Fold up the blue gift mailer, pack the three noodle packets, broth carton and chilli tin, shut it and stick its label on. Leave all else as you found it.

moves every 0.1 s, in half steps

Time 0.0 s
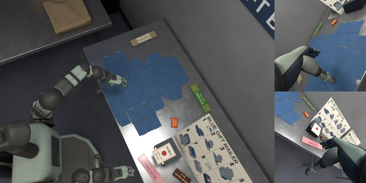C568 R490779258500600501599500517081t513490603i518589604m503590605r489590602e438721194 L481787372500600500401500484080t513510603i518411604m503411605r489410602e417711322

R498498499 L498498499
R498496499 L498496499
R498486499e502488501 L498486499e502488501
R497474501e504474502 L497474501e504474502
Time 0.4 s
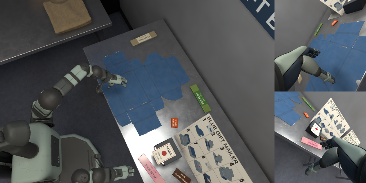C568 R490777258500600501599500517081t513490603i518589604m503590605r489590602e438720194 L481785372500600500401500484080t513510603i518411604m503411605r489410602e417710322

R497462501e504464502 L497462501e504464502
R498454499e499458502 L497454501e500460500
R498448499e497456501 L498448499e497458501
R497450501e499458502 L498450499e497458501
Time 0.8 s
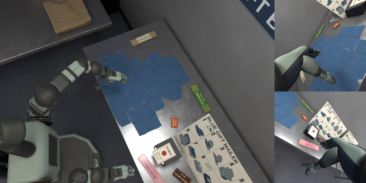C568 R490767258500600501599500517081t513490603i518589604m503590605r489590602e438711194 L480774372500600500401500484080t513510603i518411604m503411605r489410602e416701322

R497456501e501460503 L498456499e502460501
R498462499e502462501 L497462501e504462502
R498462499e502462501 L497462501e504462502
R498460499e502460501 L498458499e502462501
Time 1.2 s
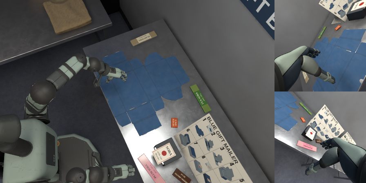C568 R490758258500600501599500517081t513490603i518589604m503590605r489590602e437702194 L480766372500600500401500484080t513510603i518411604m503411605r489410602e416692322

R496460500e502462501 L498460499e504462502
R496460500e504462502 L498462499e504462502
R498460499e504462502 L497462501e504462502
R500460500e502460501 L497458501e502462501
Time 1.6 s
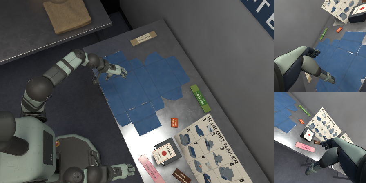C568 R490749258500600501599500517081t513490603i518589604m503590605r489590602e437693194 L480757372500600500401500484080t513510603i518411604m503411605r489410602e416684322

R497458501e502460501 L498458499e502460501
R496460500e504460502 L498460499e504460502
R498460499e502460501 L497458501e504460502
R498464499e504462502 L497462501e504462502
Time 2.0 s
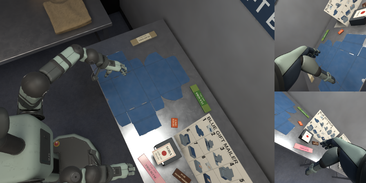C568 R490741258500600501599500517081t513490603i518589604m503590605r489590602e438684194 L481748372500600500401500484080t513510603i518411604m503411605r489410602e416675322

R497470501e506464501 L498472499e507464503
R497482501e506478501 L498484499e508478502
R498494499
hold
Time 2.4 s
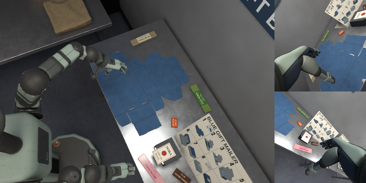C568 R490738258500600501599500517081t513490603i518589604m503590605r489590602e438679194 L481745372500600500401500484080t513510603i518411604m503411605r489410602e417669322

hold
hold
hold
B500503502
B502512510
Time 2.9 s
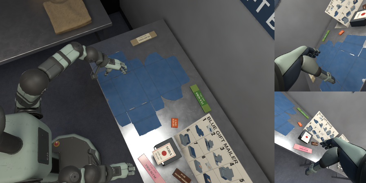C568 R490738258500600501599500517081t513490603i518589604m503590605r489590602e438679195 L480745372500600500401500484080t513510603i518411604m503411605r489410602e417670323

L496500503 B504525522
B506538534
B506548543
B507554547
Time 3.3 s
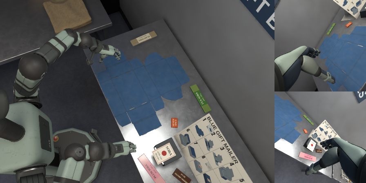C568 R491738285500600501596500526081t513490603i518589604m503590605r489590602e445679217 L470745397500600500403500475080t513510603i518411604m503411605r489410602e412670343

B507557549
B507555548
B506548542
B505538534
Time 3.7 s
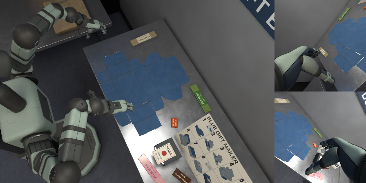C568 R486738326500600500592500540081t513490603i518589604m503590605r489590602e451679251 L450746434500600500408500461080t513510603i518411604m503411605r489410602e400669370

B504527524
B502513512
hold
hold
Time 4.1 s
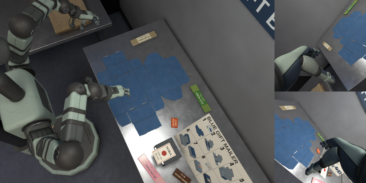C568 R484738339500600500590500544081t513490603i518589604m503590605r489590602e452679261 L442745445500600500410500457080t513510603i518411604m503411605r489410602e395670378

hold
hold
hold
hold
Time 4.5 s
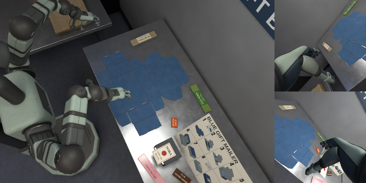C568 R484738337500600501590500544081t513490603i518589604m503590605r489590602e452679262 L443745444500600500410500457080t513510603i518411604m503411605r489410602e396670379

hold
hold
hold
Lt508496501i500497499m500499500
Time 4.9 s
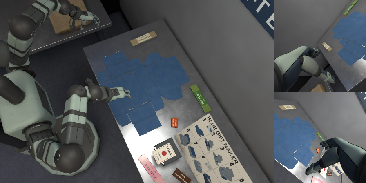C568 R484738337500600501590500544081t513490603i518589604m503590605r489590602e452679262 L442745444500600500410500457080t513510603i518411604m503411605r489410602e396670379

Lt533475500i501490495m500490498r500496499
L497500501t549449488i503477486m500482496r498486494
Lt541429471i504473480m500467485r497480490
Lt507425460r497478486
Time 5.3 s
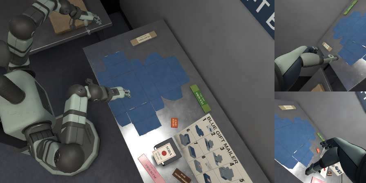C568 R484738338500600501590500544081t513490603i518589604m503590605r489590602e452679262 L443745444500600500410500457063t562467595i520393594m503391601r488398597e396670379

Lt487446468i502489490m500481486r498486490
Lt482471482i501495495m500492492r499492493
Li501497496m500495495r499493493
Lt494497499i500499499
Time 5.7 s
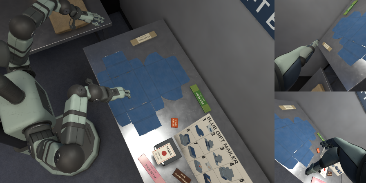C568 R484738337500600501590500544081t513490603i518589604m503590605r489590602e452679262 L443745444500600500410500457025t550414563i522382585m503372587r486382586e396670379

Rt508504502i500503499m500501500
Rt534525500i501510495m500509498r500504499 Li501497496
Rt549551488i503523486m500518496r499513495 Lt500499500
Rt541571470i504527480m500533485r497520490 Lm500500499
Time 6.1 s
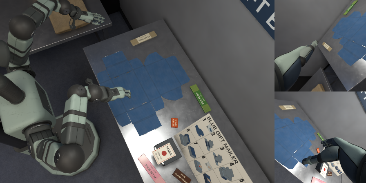C568 R484738338500600501590500544076t544509604i519597601m503598604r489594601e452679262 L443745444500600500410500457024t547413563i522382584m503371586r486379582e396670379

Rt507575460r497522486 Li500501500
Rt487554468i502511490m500519486r497515489 Lt498499500i500498497m501500500
Rt482530481i501505495m500508492r498509493 Lt496498500
Rt489510494i501504496m500505495r499507493 Lt499499500
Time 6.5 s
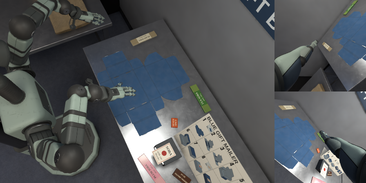C568 R484738338500600501590500544025t553584564i522617586m503626588r486616587e452679262 L443745444500600500410500457023t546413563i522383585m504371585r486379582e396670379

R498500499t494503500i500501498 L498500499t501500500
R519528493500492500500t497501500i500500499 L513526502500508500500t501500500
R548568488499482502500i500502498r500502498 L533562505499518502500t502501500
R568590484496476503500i501503497 L548584505500524504500
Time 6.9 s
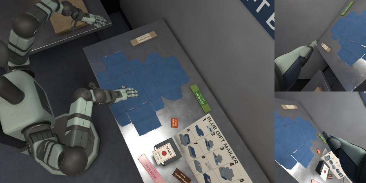C568 R489745336499600500587500550024t547587563i522618584m503629586r485621582e456684259 L446752444499600500407499463024t547413563i522382585m504371586r485379582e399672384

R572596484496476503500 L552588507500526504500t500500499
R569594482498476504500i500501498 L548586505501526503500t499500500
R562592481499476502500 L542584505499526502500
R562590481499476502500 L542582505499526502500
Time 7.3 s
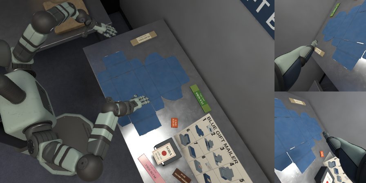C568 R505766332497600498576504565025t547587562i522620583m503629586r485622582e466697255 L457771446496600500402496483024t547413562i522382585m504371586r485379582e409682396

R566592483497476501500i500501499e536564499 L544584505501526503500
R568592484497476501500i500502498 L548586507501524503500
R569594482499474502500 L548586505499524502500i500501500
R567592481499474502500i500502498 L544586505499524502500i500498497
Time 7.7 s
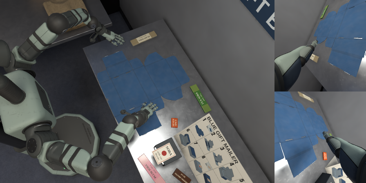C568 R521787328496600495562506578025t547587562i522621581m503629586r485622582e473710257 L468791447493600501400493502024t547413563i522382585m504371586r485379582e417698408

R563590484499476502500 L539584506499522502500
R555592486499482502500 L532582507500518500500
R541590493500488500500 L522578506502512501500
R526588497500492500500 L513576504
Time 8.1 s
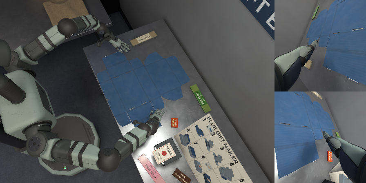C568 R534807326496600494550508586025t547587562i522621581m503629586r485622582e479723265 L476809448492600501402492516024t547413563i522382585m504371586r485379582e421716416

R513588500 L510574503
R504560502 L503550504
R499522502 L499518502
L496500498
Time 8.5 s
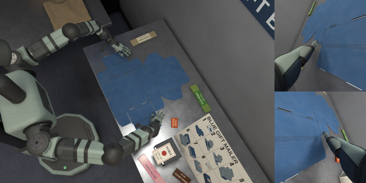C568 R536821326495600493549508587025t547587562i522621581m503629586r485622582e480731270 L477821449492600502402492516024t547413563i522382585m504371586r485379582e421726418

hold
hold
hold
hold
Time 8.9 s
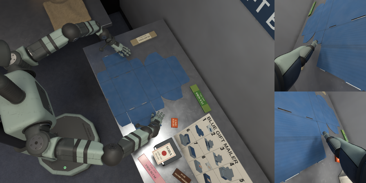C568 R536820326496600494549508587025t547587562i522621581m503629586r485622582e480731270 L477820449492600502402492516024t547413563i522382585m504371586r485379582e422726418

R496498500
R496496500
Li500501500
Li500498497
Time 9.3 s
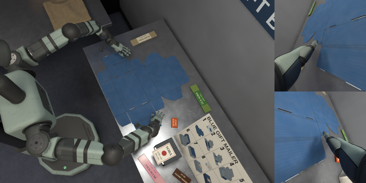C568 R536820326496600494549508587025t547587562i522621581m503629586r485622582e480731270 L477820449492600502402492516023t547413563i522383586m504371586r485379582e422726418

hold
R497502501 L496502498
R495514502 L495512493
R494522504 L495522491
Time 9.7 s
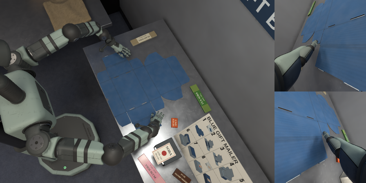C568 R536822326496600493549508587025t547587562i522621581m503629586r485622582e480732271 L477822448492600502402492516024t547413563i522382585m504371586r485379582e422726418

R494522504 L495524491
R495518502501498498500 L496520494
R496514500 L497514496
R496512498m501499501 L498510499
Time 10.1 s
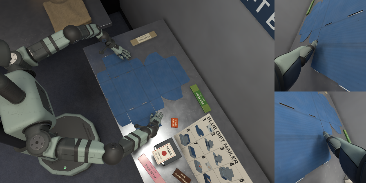C568 R535826327497600494548506587026t547587562i522621581m503631583r485622582e481735272 L477826447492600502402492516024t547413563i522382585m504370585r485379582e422729418

R496510498497500501500 Lm499499499
hold
R497506501m501497503 Li501498496
Rm501496504 Li501497496
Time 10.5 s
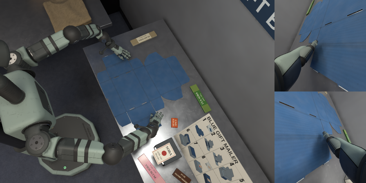C568 R536826327498600495549506587026t547587562i522621581m503631582r485622582e481735272 L477827447493600502402492516025t547413563i522381584m504369583r485379582e422730418

R491504500m501496505e501510503 L495502496m500502501
R476504504m501497504e501502498 L489506481i501497496
R458502504m502495506 L480506468i501498496m500502501
R445502494i501499500m503495506 L460504463i501498496m501502502e514480476
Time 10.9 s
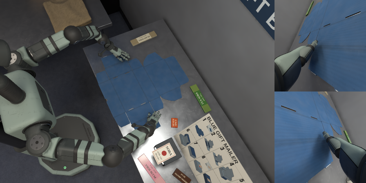C568 R532826328497600495549506587027t547587562i521621581m502632582r485622581e480735269 L475828444493600502401493516026t547413563i522380582m502369582r485378582e423728416

R441502479 L443504466i502499496m502506506e513480473
R438502472m503495506 L436502467m502506507e508478479
R438504472i503500500m502494507 L436502467i502501499m502507508
R440504472i502499500 L437502470i501500498m502504506
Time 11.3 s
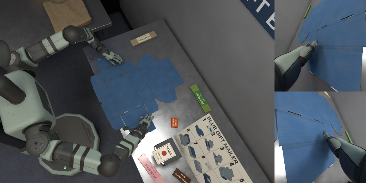C568 R519826323497600495549506587025t547587562i522621582m504630584r485622582e478731260 L462828436494600502401494515026t547413563i523379579m503370583r485378582e425722412

R442504472i502500499m502494506 L438504472i500501501m502504506
R441504474i501500499m502494507 L439504471i499501502m502505507
R443504475i501501498 L442502472m503506507
R452504479i501501498 L452502475m503506507
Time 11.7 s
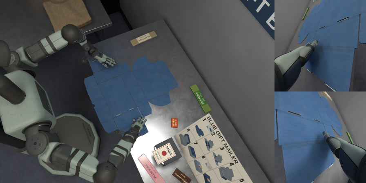C568 R508826318497600495549506587025t547587562i523620583m504629585r485622582e475730251 L450827431494600502401494515026t547413563i523379580m502369583r485378582e425719411

R462506486i501501497 L464504478i500501502
R471506495i500501497m501494506e498506495 L478504481m504506507
R478504500i500502496m502494506 L490504484i500501502m504507507
Ri501502495 L494504488i500501502m505507507
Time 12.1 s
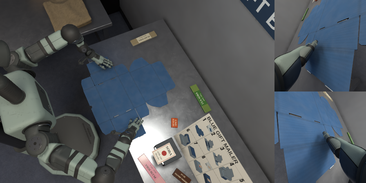C568 R504826317497600495550506586025t547587562i523620582m500629586r485622582e473730248 L447827428494600502401494514025t547413563i522380581m500370584r485378582e425718410

Ri501503494 Lm506507507
Ri501503493 Lm507507507
Ri500502497m506495505 Lm507507508
Ri499500499m507494505 L498506495i501500501m508507508
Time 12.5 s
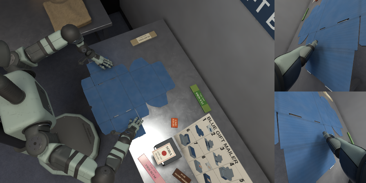C568 R504826317497600495550506586026t547587562i523623578m500629585r485622582e473730248 L447827428494600502401494514025t547413563i522380582m500371585r485378582e425717410

Ri499498503 L506506496
Rm508494506 L511506496i501500501m509507507
Rm508496505 L502506492499502506500i501500500m509506506
R493506501m509496505 L491508487m509505505
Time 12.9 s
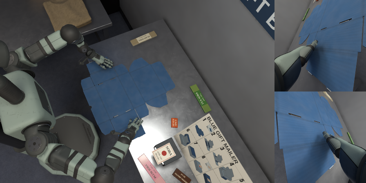C568 R503826317497600495550506586025t547587562i522621581m501628585r485622582e473730248 L447827428495600502401495513024t547413563i523380583m502373587r485378582e425717409

R488506501496494503500m509495505 L482510482499502506500i500500499m509504504
R486506502496492503500m510494506 L480508482499502506500i499501501m510505505
Li500499499m509506505
Rm510494507 L491506491
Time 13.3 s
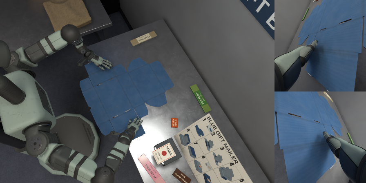C568 R503826317498600495549505587025t547587562i522621581m502629585r485622582e473730248 L445827426495600502401495512025t547413563i522380582m503371585r485378582e425717409

Li500499498
Rm511494506 Li500499498m510506506
R487496500496492505500m511495505 L497496496492500503500i500500499m510507507
R478470500498486504500m512494505 L505470504476490495500i500499498
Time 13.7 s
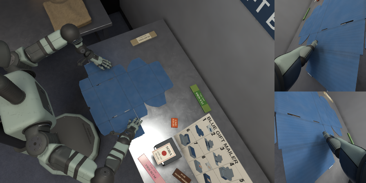C568 R502825317497600495548506588024t547587562i522621581m504626589r485622582e473730247 L445826426495600497401495510023t547413563i522381583m505375589r485378582e424717410

R462452502499480502500m511495504 L511450510456480490500
R438464504500472500500m504500499 L516452508436468494500m501499499
R420486504502468501500m494502498 L521464501422458500500i500499498m496497497
R416496504504466502500m492503498 L529468499416456504500m495496496
